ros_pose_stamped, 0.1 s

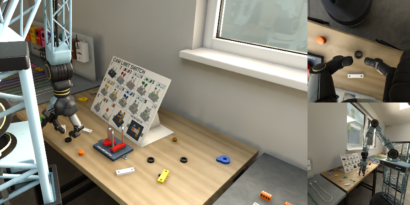R 390 -225 34, 0 0 -100, 78 62 0, 29, tips 0 -27 158, 30 123 158, 0 25 160, -30 124 157. Camera -610 -166 636, 83 -37 -43, -39 -92 3
pose: {position: {x: 0.3903, y: -0.2249, z: 0.0337}, orientation: {x: -0.435, y: -0.901, z: 0.001, w: 0.000}}
gripper: {position: 0.0288}
thumb: {thumb_x: 0.0000, thumb_y: -0.0273, thumb_z: 0.1576}
index: {index_x: 0.0303, index_y: 0.1233, index_z: 0.1583}
middle: {middle_x: 0.0000, middle_y: 0.0248, middle_z: 0.1601}
ring: {ring_x: -0.0303, ring_y: 0.1244, ring_z: 0.1571}

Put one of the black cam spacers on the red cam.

pose: {position: {x: 0.3914, y: -0.2222, z: 0.0186}, orientation: {x: -0.435, y: -0.900, z: 0.002, w: 0.000}}
gripper: {position: 0.0287}
thumb: {thumb_x: 0.0000, thumb_y: -0.0273, thumb_z: 0.1577}
index: {index_x: 0.0303, index_y: 0.1246, index_z: 0.1574}
middle: {middle_x: 0.0000, middle_y: 0.0253, middle_z: 0.1594}
ring: {ring_x: -0.0303, ring_y: 0.1244, ring_z: 0.1569}
